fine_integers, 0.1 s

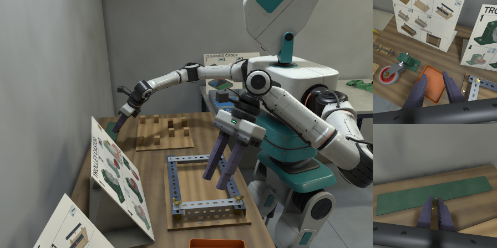R 640 -449 83, 48 -35 -80, -59 -81 0, 14. L 504 364 270, 48 13 -87, 26 -97 0, 43. Base. Camera 797 987 728, -30 -86 -41, -94 34 -2
63977,-44877,8259,26732,-8740,8788,1387,50423,36390,27030,-29461,-3852,-7918,4257,0,0,0

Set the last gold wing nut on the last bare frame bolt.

61364,-40471,9458,27609,-7062,8939,0,50422,36402,27029,-29456,-3853,-7922,4257,0,5,0
